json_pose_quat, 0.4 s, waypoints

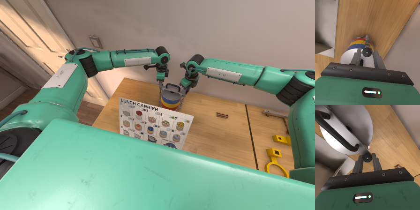R 610 -53 202, 0 0 -100, 77 -63 0, 27. L 635 123 203, -1 0 -100, 99 13 -1, 36. Base. Camera 125 17 740, 52 13 -84, 25 -97 0
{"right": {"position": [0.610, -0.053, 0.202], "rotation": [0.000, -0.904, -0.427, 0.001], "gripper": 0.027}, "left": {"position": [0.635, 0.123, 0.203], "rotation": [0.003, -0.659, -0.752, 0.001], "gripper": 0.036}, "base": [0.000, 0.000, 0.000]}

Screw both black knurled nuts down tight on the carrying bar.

{"right": {"position": [0.610, -0.054, 0.202], "rotation": [-0.001, -0.904, -0.427, 0.000], "gripper": 0.021}, "left": {"rotation": [0.002, -0.659, -0.752, 0.002], "gripper": 0.021}, "base": [0.000, -0.001, 0.000]}
